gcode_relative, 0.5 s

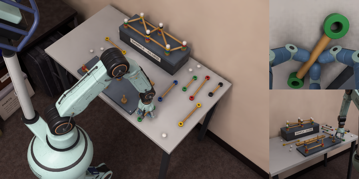R 417 -145 1, 1 0 -100, 1 100 0, 13, tips 0 -16 133, 11 8 133, -11 8 133. Base. Camera -245 -716 1576, 39 39 -83, 70 -71 -1

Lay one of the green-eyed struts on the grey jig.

G91 G1 X0.2 Y3.6 Z19.1 A0.0 B0.0 C-0.8 S4.9
M100 (thumb) 0.0 12.9 -10.2
M100 (index) -15.6 -8.9 -14.9
M100 (middle) 14.8 -8.6 -15.7
